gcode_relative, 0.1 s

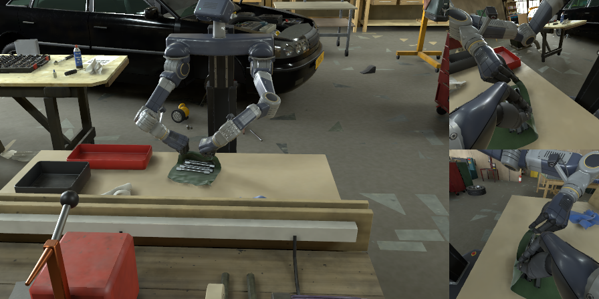R 453 -137 900, -50 12 -86, 24 97 0, 0, tips 14 39 125, 17 51 126, 6 45 63, -10 43 56, -22 42 51. L 483 -12 900, -49 9 -87, 24 97 -3, 0, tips 15 -40 125, 24 -49 125, 5 -50 125, -10 -43 56, -22 -42 51. Base. Camera 2229 151 1744, -90 -5 -43, -6 100 -1

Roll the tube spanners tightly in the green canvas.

T1 G91 G1 X1.7 Y-1.9 Z-2.6 A0.4 B0.2 C0.0 S0.4
T2 G91 G1 X2.9 Y0.7 Z-1.8 A-0.3 B-0.7 C-0.1 S0.0
